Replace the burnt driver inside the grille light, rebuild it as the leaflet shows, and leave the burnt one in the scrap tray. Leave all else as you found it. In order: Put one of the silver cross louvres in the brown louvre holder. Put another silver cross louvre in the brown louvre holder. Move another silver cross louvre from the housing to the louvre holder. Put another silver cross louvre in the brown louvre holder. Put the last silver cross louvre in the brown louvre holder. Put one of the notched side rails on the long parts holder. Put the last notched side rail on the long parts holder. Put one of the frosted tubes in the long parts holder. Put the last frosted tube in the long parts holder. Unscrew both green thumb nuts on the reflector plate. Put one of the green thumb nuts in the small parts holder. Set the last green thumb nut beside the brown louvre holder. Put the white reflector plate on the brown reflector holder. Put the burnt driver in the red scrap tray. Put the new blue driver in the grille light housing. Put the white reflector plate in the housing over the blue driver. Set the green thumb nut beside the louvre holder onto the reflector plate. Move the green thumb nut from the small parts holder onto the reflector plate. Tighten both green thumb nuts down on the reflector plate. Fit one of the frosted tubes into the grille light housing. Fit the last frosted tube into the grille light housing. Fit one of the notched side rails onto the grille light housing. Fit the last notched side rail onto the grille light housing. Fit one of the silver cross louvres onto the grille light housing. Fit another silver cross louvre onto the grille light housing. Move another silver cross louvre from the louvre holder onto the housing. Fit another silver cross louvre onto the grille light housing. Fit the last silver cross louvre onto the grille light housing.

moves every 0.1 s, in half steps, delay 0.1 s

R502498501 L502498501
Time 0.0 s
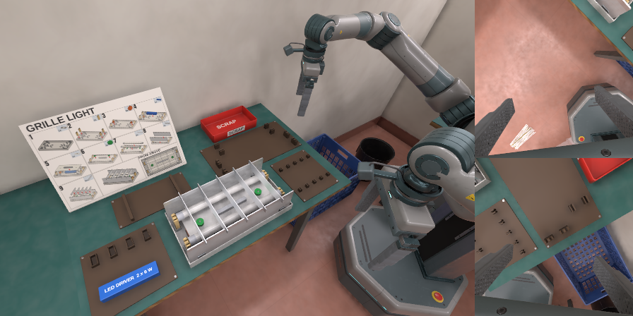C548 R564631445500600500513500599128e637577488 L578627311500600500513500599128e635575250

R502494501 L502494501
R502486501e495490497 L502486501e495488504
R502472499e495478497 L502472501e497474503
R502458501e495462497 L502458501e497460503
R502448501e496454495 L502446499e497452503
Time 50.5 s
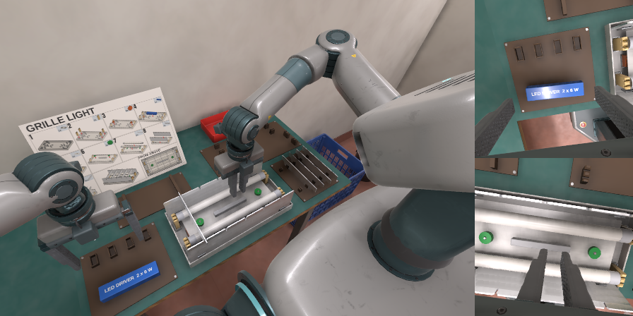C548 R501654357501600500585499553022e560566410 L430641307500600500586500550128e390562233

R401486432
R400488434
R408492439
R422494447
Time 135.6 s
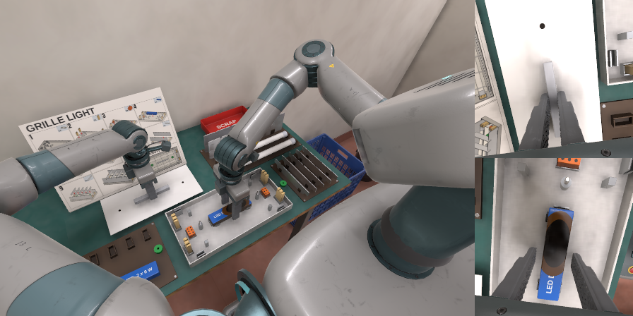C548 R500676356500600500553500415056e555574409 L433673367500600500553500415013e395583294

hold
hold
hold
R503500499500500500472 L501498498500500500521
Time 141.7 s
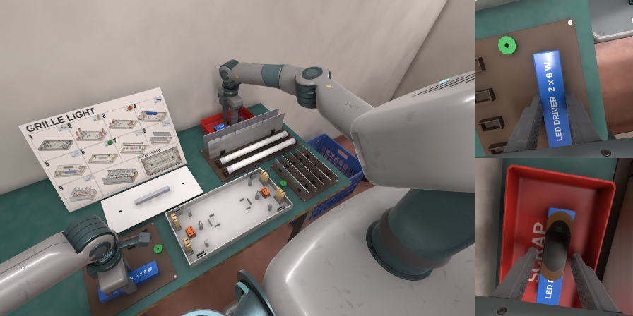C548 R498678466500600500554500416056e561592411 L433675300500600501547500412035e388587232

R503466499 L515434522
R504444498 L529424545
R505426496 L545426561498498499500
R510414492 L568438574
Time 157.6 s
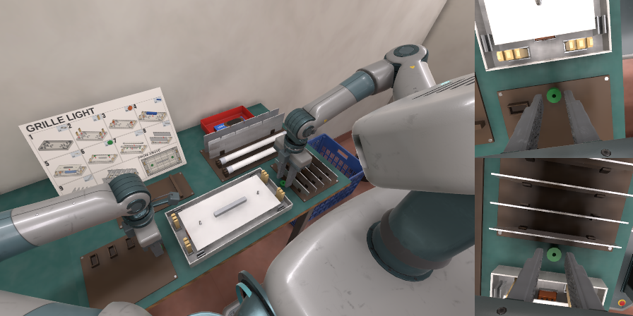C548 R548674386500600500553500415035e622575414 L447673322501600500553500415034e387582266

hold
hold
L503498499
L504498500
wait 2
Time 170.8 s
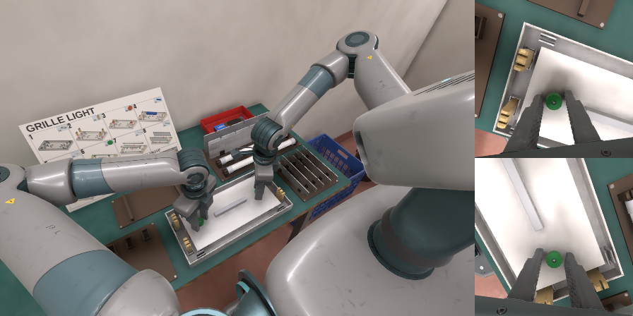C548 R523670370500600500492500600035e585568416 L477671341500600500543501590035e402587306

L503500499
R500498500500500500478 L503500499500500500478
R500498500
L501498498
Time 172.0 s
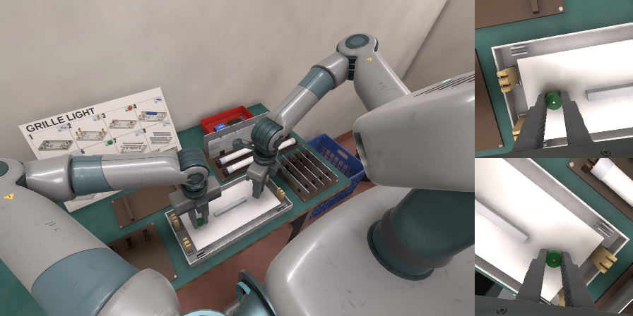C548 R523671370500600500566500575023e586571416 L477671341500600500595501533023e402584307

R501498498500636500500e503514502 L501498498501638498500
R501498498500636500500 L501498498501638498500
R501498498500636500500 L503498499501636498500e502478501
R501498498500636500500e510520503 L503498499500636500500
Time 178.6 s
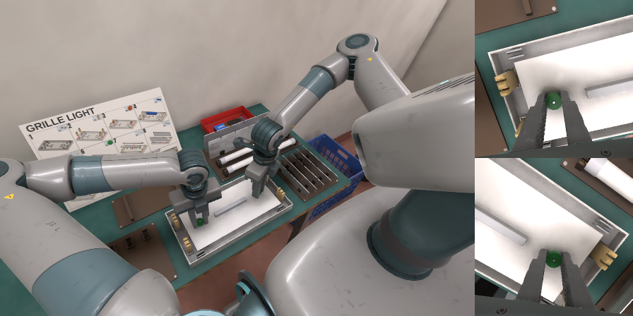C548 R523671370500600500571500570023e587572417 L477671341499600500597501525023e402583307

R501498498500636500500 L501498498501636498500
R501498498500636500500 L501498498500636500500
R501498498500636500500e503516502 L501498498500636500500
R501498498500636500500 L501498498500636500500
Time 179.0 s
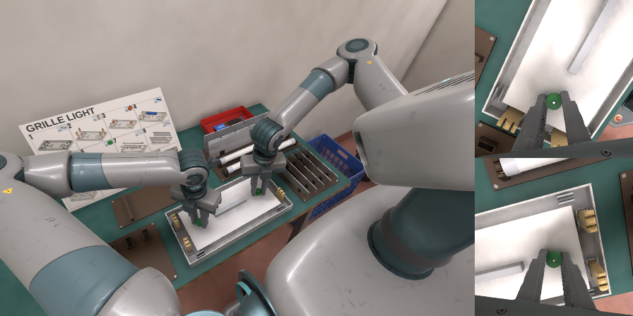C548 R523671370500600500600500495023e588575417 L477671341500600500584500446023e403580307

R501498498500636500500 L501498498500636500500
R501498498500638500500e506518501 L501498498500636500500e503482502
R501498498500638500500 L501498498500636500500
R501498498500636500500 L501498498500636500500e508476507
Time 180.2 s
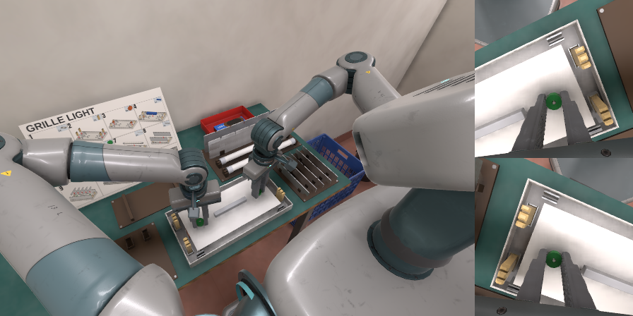C548 R523671370500600500417500444023e590584418 L477671341500600500400500492023e405570309

R501498498500626500500 L500498500500626500500
R501498498500610500500 L500498500500610500500
R501498498500574500500 L501498498500572500500
L501498498500536500500
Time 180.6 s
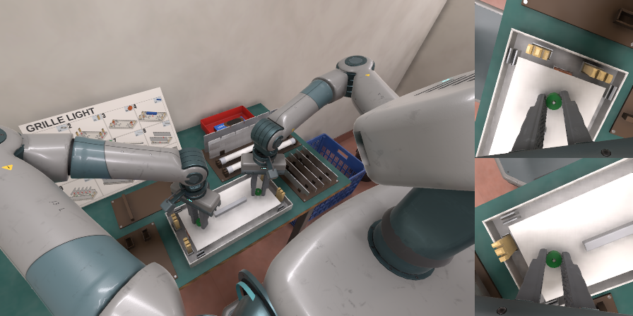C548 R523671370500600500401500513023e591587418 L477671341500600500421500561023e406568310

hold
hold
hold
R501498498500500500512 L503498499500500500512
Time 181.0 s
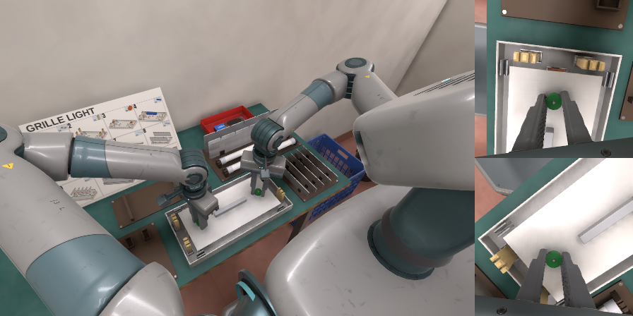C548 R523671370500600500403500522023e591587418 L477671341500600500427500568023e406568310

hold
hold
hold
R501500498500492500500 L499500497500492500500
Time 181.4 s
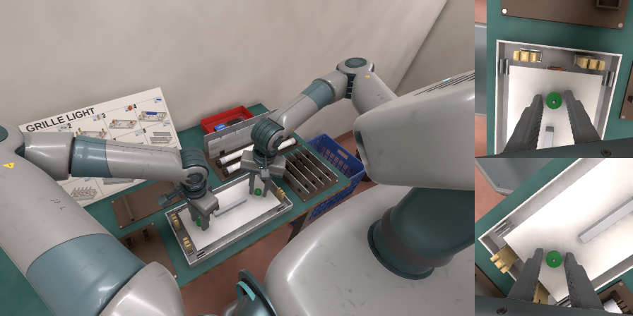C548 R523671370500600500403500522035e591587418 L477671341500600499427500568035e406568311

R501498498500454500500e499488502 L499500497500454500500
R501498498500410500500 L501498498500410500500
R501498498500378500500 L501498498500378500500
R501498498500368500500e496482502 L501498498500366500500e494514494
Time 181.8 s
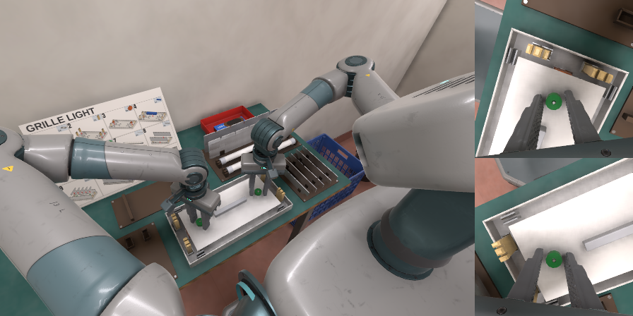C548 R523671370500600500402500479035e591585418 L477671341501600499405501531035e405570310

R501498498499364502500 L501498498499364502500
R501498498499364502500e498480499 L501498498499364502500
R501498498500364500500 L503498499500364500500
R500498500500364500500e496482500 L500500500502364501500
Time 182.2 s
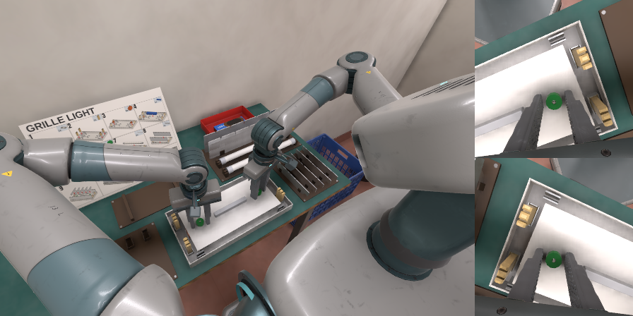C548 R524671370500600500449500414035e590582418 L477671341501600499413500451035e405572309

R499498497500364500500 L500498500502364501500
R501498498500364500500e496484500 L501498498500364500500
R501498498500364500500e496482500 L503498499500364500500
R501498498500364500500 L501500498500364500500
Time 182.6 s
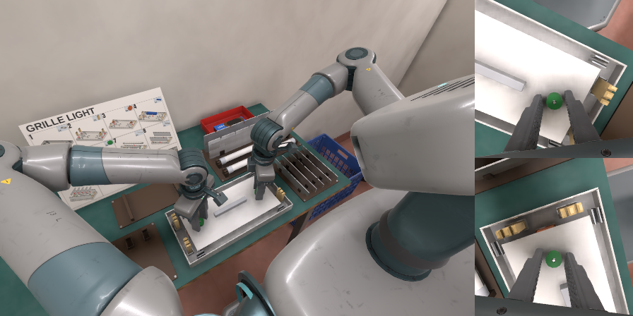C548 R523671370501600500529500404035e589579417 L477671341501600500478500403035e403575308

R501500498500364500500e494482499 L501500498500364500500e497518498
R501498498500364500500 L501498498500364500500
R501498498500364500500e496480500 L501498498500364500500
R501500498500364500500 L501500498500364500500
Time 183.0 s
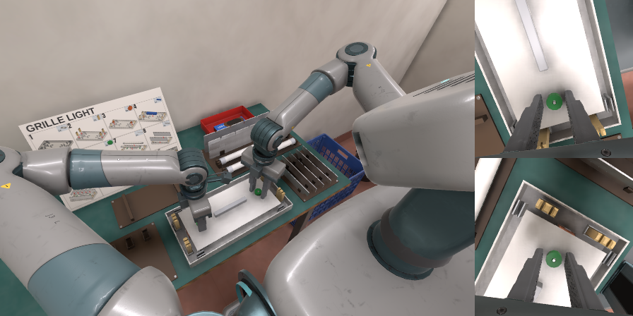C548 R523671370500600500590500457035e588575417 L477671341500600500557500418035e403579307

R501500498500364500500e494484499 L501500498500364500500
R500498500500364500500 L501498498500364500500
R500498500500364500500e497490498 L501498498500364500500e498516496
R501498498500364500500e495484497 L501500498500364500500
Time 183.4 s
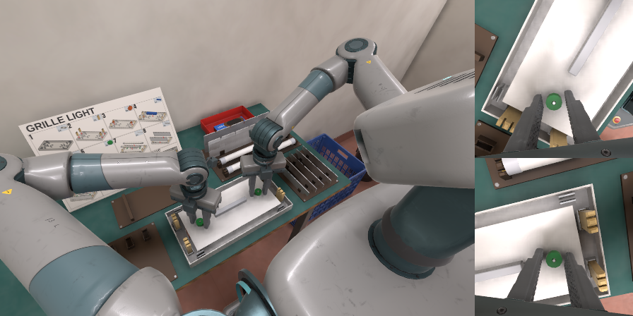C548 R523671370500600500593500538035e587573417 L477671341500600501599500486035e402582307

R501498498500364500500 L501498498500364500500
R501496498500368500500e497480498 L501496498500368500500
R501498498500394500500 L501498498500394500500
R501498498500426500500 L501500498500426500500
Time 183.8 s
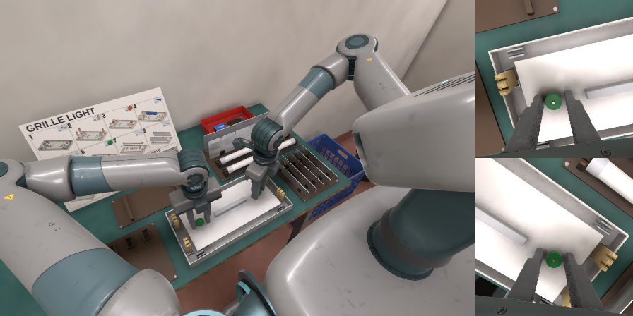C548 R523671370500600500539500592035e586570416 L477671341500600500580500560035e402585306

R501498498500460500500 L500498500500460500500
R501500498500482500500 L501498498500482500500
L501498498
R501500498500500500478 L501500498500500500478
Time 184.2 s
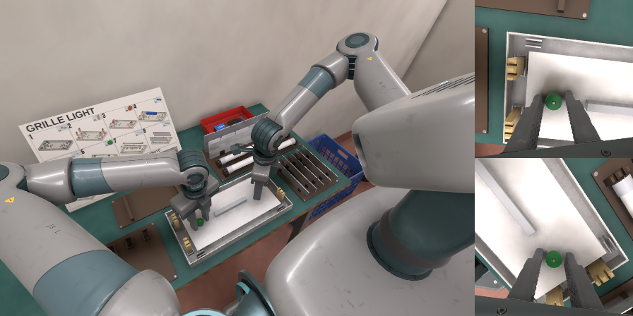C548 R523671370500600500522500598034e586570416 L477671341500600500568500574035e402586306

hold
R501498498
hold
R501498498500508500500 L503498499500508500500
R501498498500546500500e502502501 L503498499500546500500
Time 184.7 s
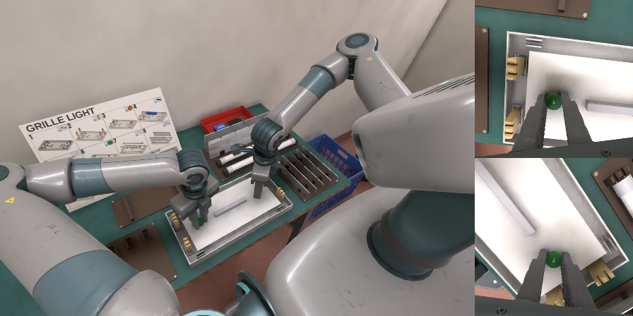C548 R523671370500600500523500597023e586570416 L477671341500600500568500573023e402586306

R501498498500590500500e502502501 L503498499500590500500e501484503
R501498498500620500500 L503498499500622500500
R501498498500632500500 L501498498500632500500
R501498498500636500500 L501498498500634500500e502478504
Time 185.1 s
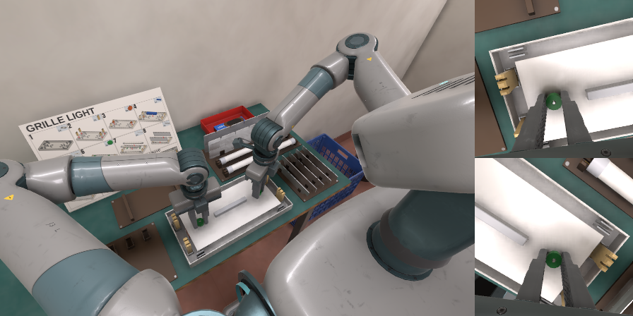C548 R523671370500600500569500573023e586571416 L477671341500600500596500528023e402584307

R501498498500636500500 L501498498500636500500
R501498498500636500500 L501498498500636500500
R501498498500636500500e508520502 L501498498500636500500
R501498498500636500500 L501498498500636500500e502484501
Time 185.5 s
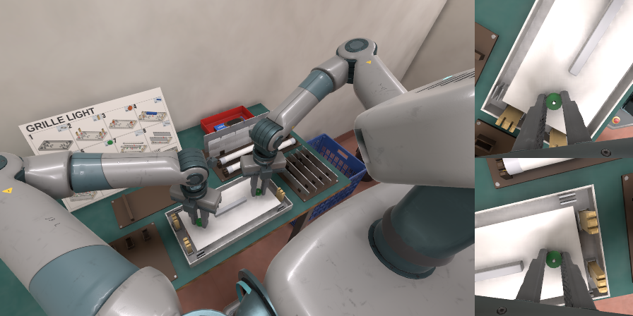C548 R523671370500600500600500498023e588575417 L477671341500600500586500449023e403580307

R501498498500636500500 L501498498500636500500
R501498498500636500500e505516503 L501498498500636500500e503478502
R501498498500636500500 L501498498500636500500
R501498498500636500500e502512501 L501498498500638500500
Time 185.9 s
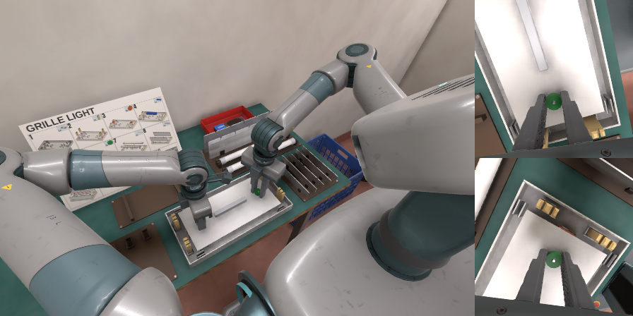C548 R523671370500600500566500425023e589578417 L477671341500600500520500402023e403577308

R501498498500636500500 L500498500500636500500
R501498498500638500500 L500498500500636500500
R501498498500638500500e504522500 L500498500500636500500
R501498498500636500500 L500498500500636500500e509478508
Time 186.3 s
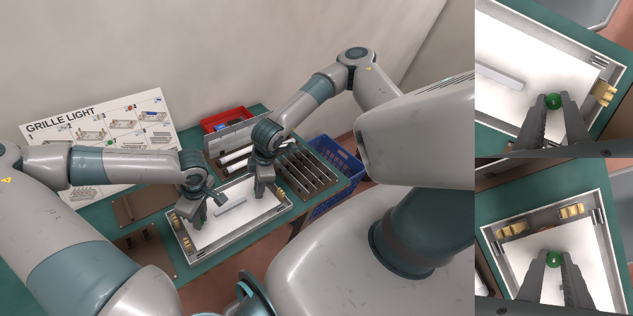C548 R523671370500600500489500401023e589581418 L477671341500600500441500419023e404574309

R501498498500636500500 L500498500500636500500
R501498498500636500500e506516501 L500498500500636500500e506486506
R501498498500636500500 L500498500500636500500
R501498498500636500500e507516500 L500498500500636500500e507484504
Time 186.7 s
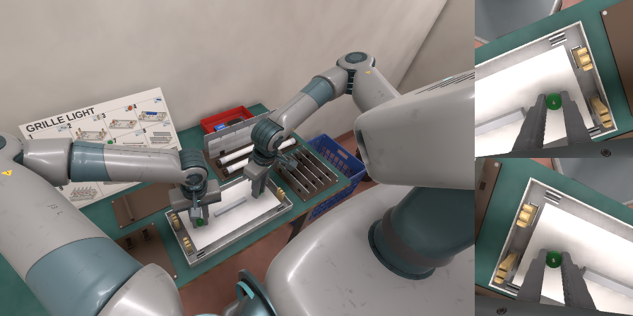C548 R523671370500600500419500441023e590584418 L477671341500600500401500489023e405571310

R501498498500634500500 L502498501500636500500
R501498498500626500500 L502498501500626500500
R501498498500610500500e506514501 L502498501500610500500
R501498498500576500500 L502498501500574500500
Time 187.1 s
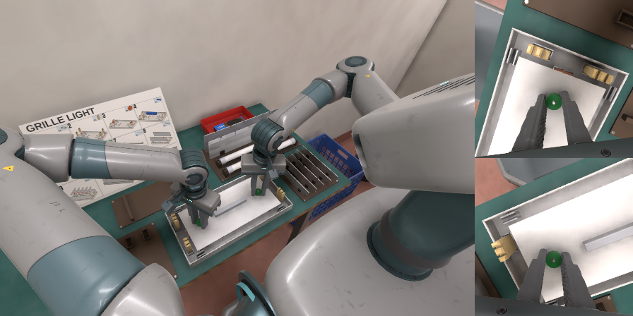C548 R523671370500600500403500522023e591587418 L477671341500600499427500568023e406568311

L501498498500540500500
hold
hold
hold
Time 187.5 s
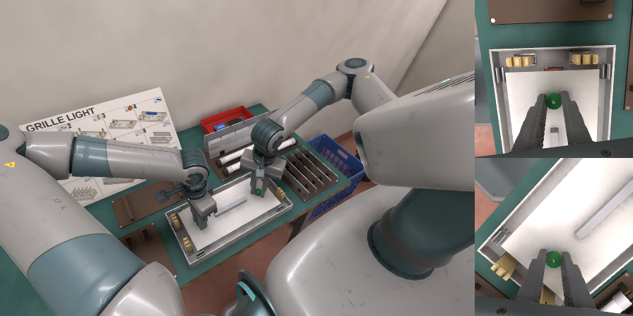C548 R523671370500600500407500537023e591587418 L477671341500600499438500579023e407567311

R501498498500504500512 L501498498500504500512
hold
hold
hold
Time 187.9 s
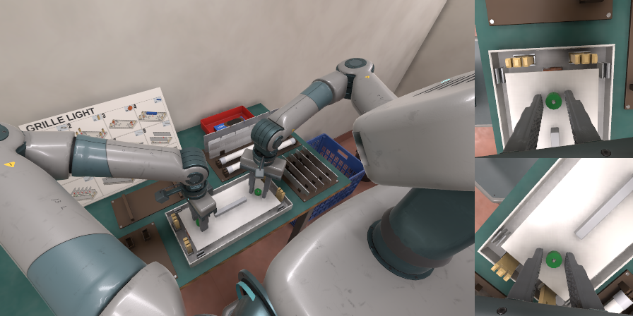C548 R523671370500600500408500539035e591587418 L477671341500600499439500580035e407567311

R500498500
R501490498 L501492498
R501480498 L501482498
R501468498 L501468498
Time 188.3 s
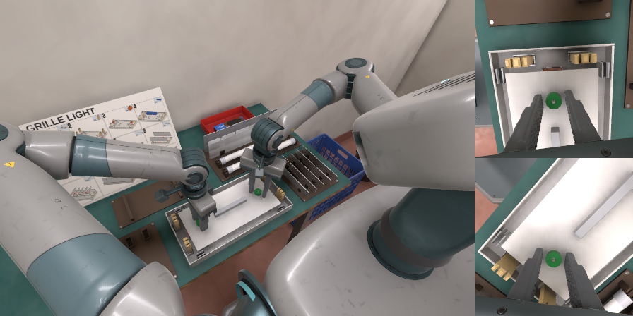C548 R523669370500600500408500539035e591587418 L477669341500600499440501580035e407566311

R503462499500498500500 L499460497500498500506
R502464504500492500500 L494456494502492501500
R503470511500482500505 L485456486500484500524e487464467
R503478523500466500500 L467456474500470500500
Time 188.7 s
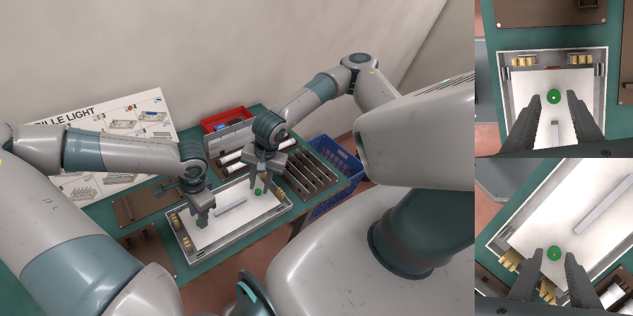C548 R524664371500600500406500535040e593583418 L476663340500600500437500577061e406561307

R506484534500448500500e530484501 L449458461500454500527
R508486546500430500500e535484500 L433458449500438500500
R511490553500416500500e538486499 L422460440500426500511
R511494557500410500500e538492499 L415460436500420500500
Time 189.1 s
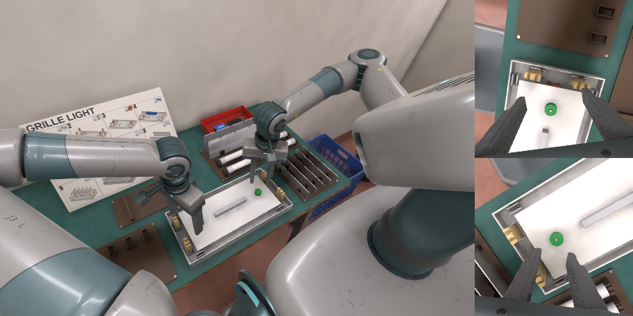C548 R525662378500600499400500497040e598580418 L465656332500600500414500552099e398556290

R511496560502408501500e536496498 L411460434500420500500
R510496562502408501500e536500498 L412462432499420502500
R510496562502406501500e536496498 L412462432497418501500
R511498560500406500500 L414462433497418501500
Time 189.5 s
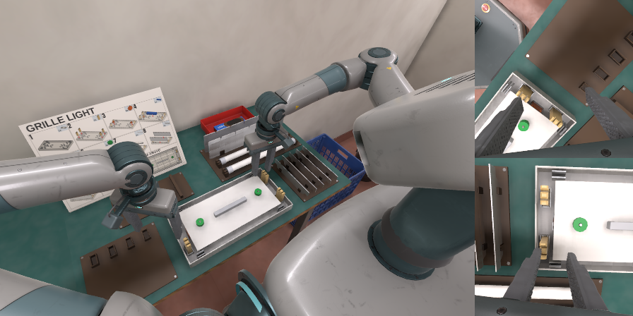C548 R526661389500600500417500444040e605579417 L449649321501600500400501504099e391556264

R511500560500406500500 L413464435499420502500
R511502560500406500500 L422466440499428502500
R510504562502406501500 L431470448499436502500e501522396
R512510563502408501500 L451476462499452502500
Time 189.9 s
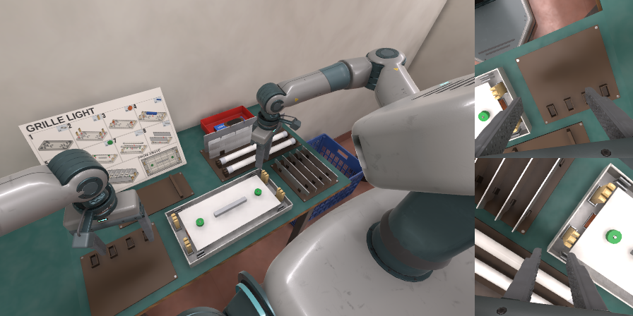C548 R528662400501600499460500408040e610580417 L435643310501600500409501459099e389561239

R512514563502408501500 L466482475499468502500
R513518561500408500500e517506498
R513518561500408500500 L494494494
R510518554500416500500
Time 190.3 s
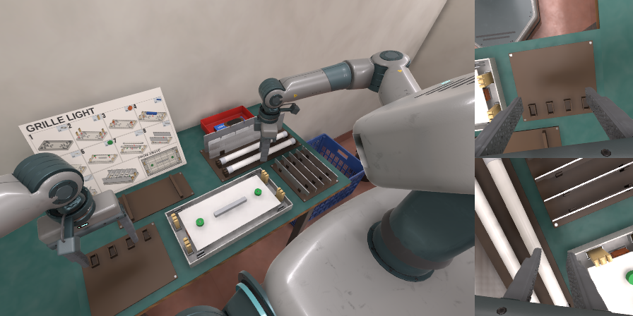C548 R530665411501600499515499401040e613581417 L430641307501600500415501447099e390563233

R509516547502426501500
R508514535502444501500
R506510522502464501500
R503506511500482500500
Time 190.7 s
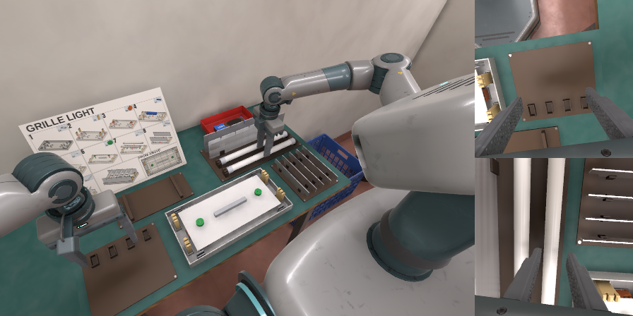C548 R531667418500600500550500414040e614583416 L430641307500600500415500447099e390563233

R502502504500492500500
hold
hold
hold
R503506499
